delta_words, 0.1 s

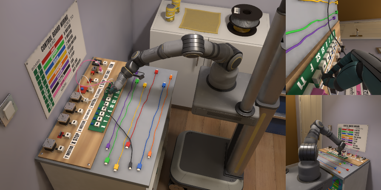R -159 1046 983, -63 77 12, -31 -11 -94, 3, tips 13 26 105, 14 47 106, 6 37 56. Base. Camera 1960, 0 74 68, 100 0 0

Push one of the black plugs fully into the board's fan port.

R down 3 away 2 tipnear 1 ccw 2 close 3t502512497i502487496m500500499 B500500500
